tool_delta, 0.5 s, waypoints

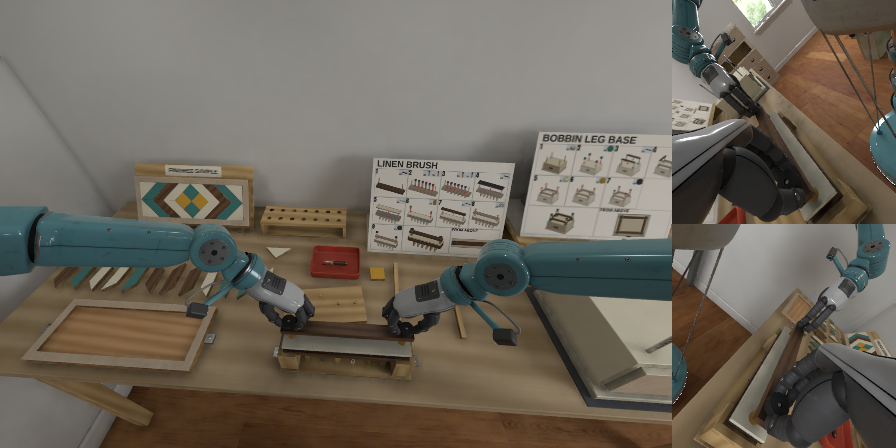R 140 506 249, 0 100 0, -99 0 15, 19, tips 14 29 123, 21 65 125, 4 62 124. L -96 506 262, -1 100 1, -99 -1 11, 20, tips 17 -29 124, 21 -64 125, 4 -64 124. Base. Camera 1424, 0 67 74, 100 0 0

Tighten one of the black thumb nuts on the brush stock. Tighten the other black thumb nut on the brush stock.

R503501500500500563485t505515496i499490497m500497499 L500499499501501564485t498483495i499510497m500503499 B500500500
